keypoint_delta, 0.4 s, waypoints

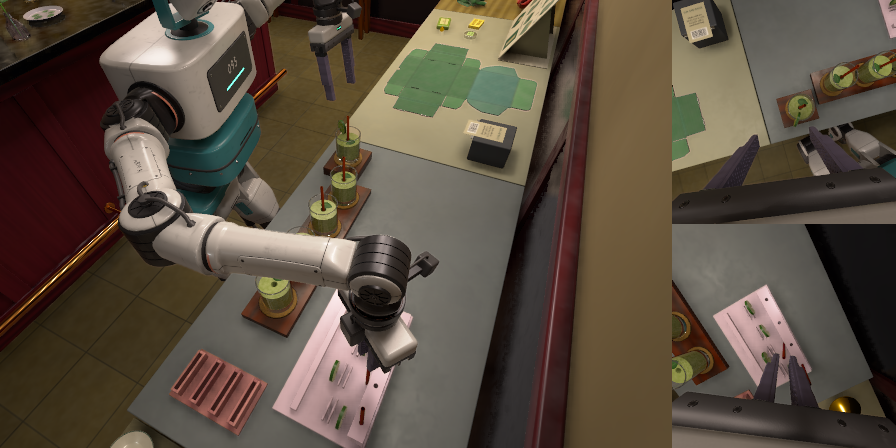R 39 603 223, 0 100 0, 46 0 -89, 18. L -1 536 937, 14 98 -10, -55 0 -84, 92. Camera 760, -2 77 64, 100 3 0

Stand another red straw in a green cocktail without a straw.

R501543501501499500501499500 L500500500
